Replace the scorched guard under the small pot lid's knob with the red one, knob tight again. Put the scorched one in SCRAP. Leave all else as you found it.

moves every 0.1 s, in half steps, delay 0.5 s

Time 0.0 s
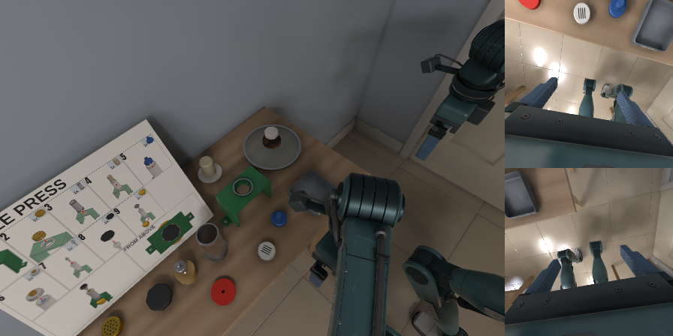C555 R592617343499600500571501570110e660574372 L530626283500600499570500571110e514582212

hold
B504500500
B515500500
B530500500
B544500500
B553500501
B558500501
B558500501
B553500500
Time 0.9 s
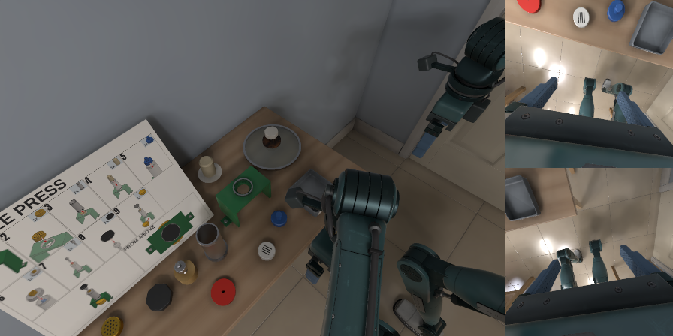C555 R589617346499600500571501571110e658574374 L527626286500600500570500571110e512582213

B543500500
B531500500
B517500500
hold
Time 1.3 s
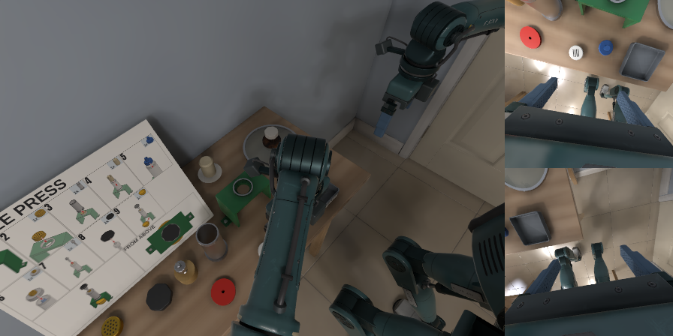C555 R572617363499600500571501571110e643574389 L510626302500600499570500571110e497582228

hold
hold
hold
hold
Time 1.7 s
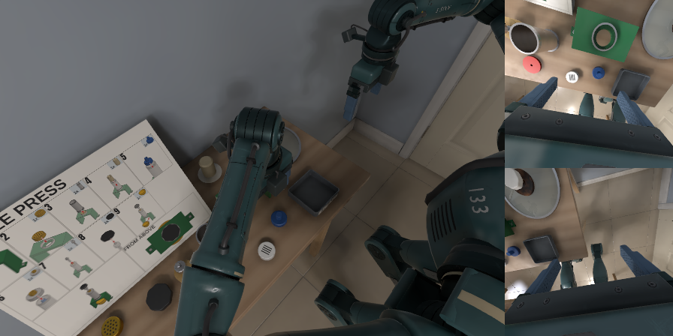C555 R559617375499600500571501571110e629574403 L498627315500600499570500571110e483582242

hold
R484504501500534500460 L505502514507504505460
R469508504501568499500 L510506532512506510460
R459512505501590499500 L515508546516510515460
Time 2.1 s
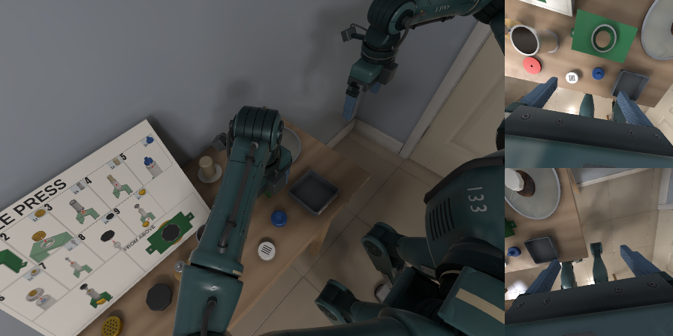C555 R560617375499600500571501571110e628574404 L498626315500600499570500571110e482582243

R454512506500602500500e468482486 L517508552520512519460
R456510505501606501500 L517508552525512521500
R459510505501606501500 L517506552525512521500
R459512505501608501500 L517506552525512518500
R459512505501608501500e467484481 L517506552525514518500
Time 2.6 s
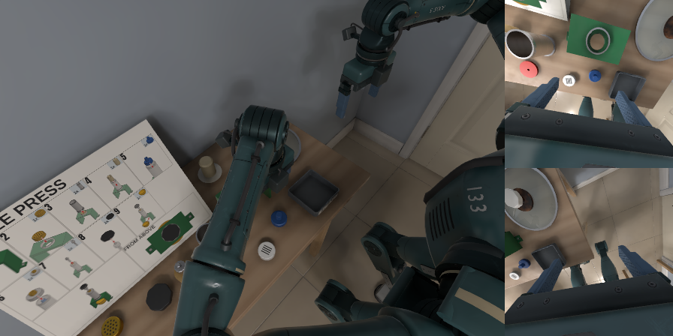C555 R556618375500600500586500551099e625573403 L499627318496600504572500570100e482582244

R460510504500608500500e468482480 L516506550525514518500
R462508505501608501500e468486480 L518504549526512517500
R462510505501606501500e468488480 L519504550526512517500
R462510505501606501500e467488479 L519506553526512517500
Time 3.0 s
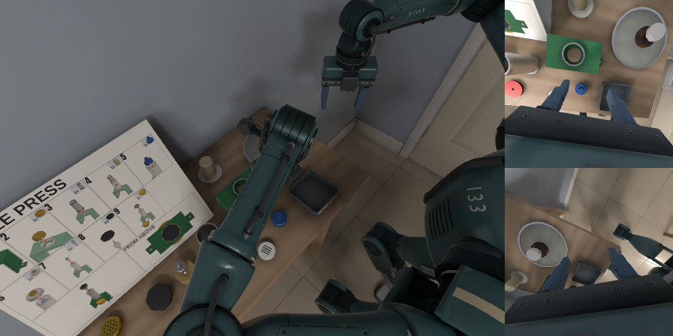C555 R547620377500600500597500476070e618570400 L502629329483596521578500563064e482582250

R462510505501608501500 L521512556523512514500
R462510505500608500500 L521520559521510511500
R462510505501606501500 L520536563e507518558
R462510505501608501500 L518552565504502502500e511520566
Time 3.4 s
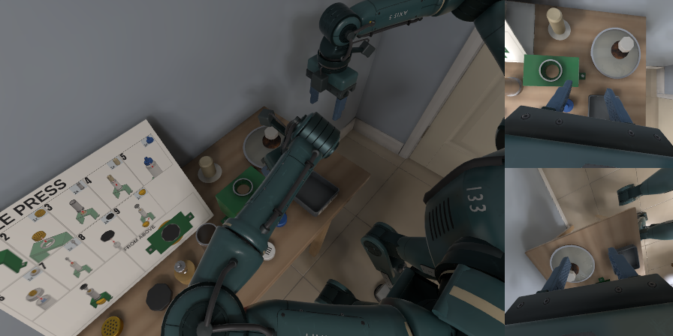C555 R538623378500600500549500413070e610567396 L506630340473587541584500555060e482583255

R462510505501608501500 L512562554
R460510504501606501500 L505566541
R460510504500606500500e460496468 L499552525
R462512505500608500500 L498536513
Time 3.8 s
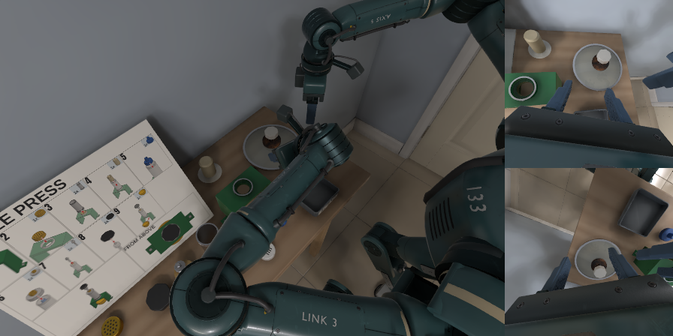C555 R529625379500600500471500404070e603565391 L511633353469576558588500548060e482586262

R460512504503606500500 L498518504
R459516505503608500500
R459518505501608501500
R460522504501604501500
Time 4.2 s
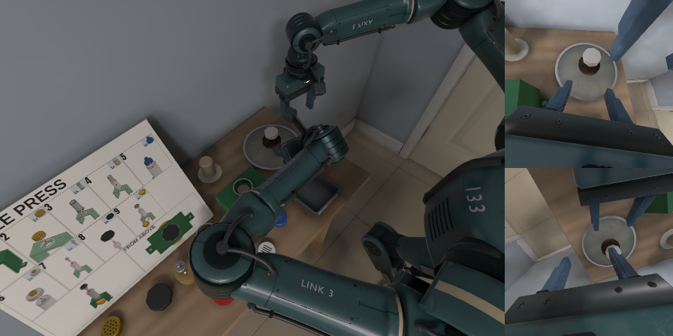C555 R521627380500600500411500455070e595565385 L514645365469574559588500547060e484593275

R469528504501588501500e470534484
R480528502501568501500
R491518502500538500500
L500500500
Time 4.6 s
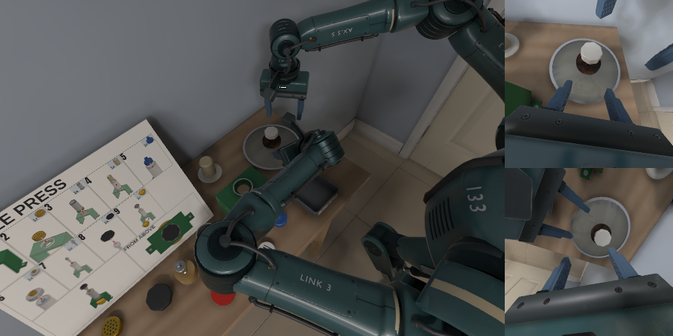C555 R512630381501600500406501533070e586566378 L513650366469574559588500547060e485596277

hold
hold
hold
R497512497499486501481 L493520501
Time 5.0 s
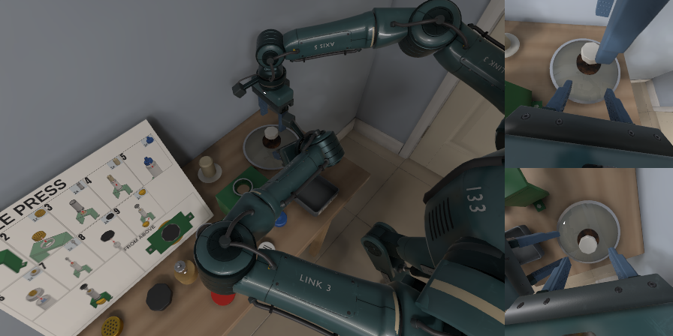C555 R505636382500600500446500584070e579573374 L513650366469574559588500547060e485596277

R496526493499470501500 L486538502
R496538493500460500500 L486544502
R496540496500458500500 L493538501
R497538497499470501500 L497530500e503510506
R500532500500484500500 L500522500
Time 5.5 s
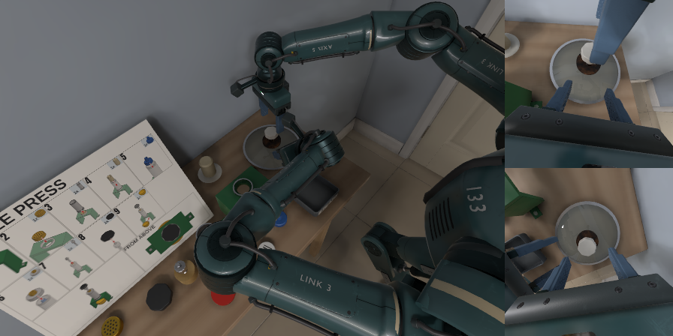C555 R505636382501600500451500587070e579573374 L513650366469574559588500547060e485596277

R501518501500494500500 L500516500
hold
hold
hold
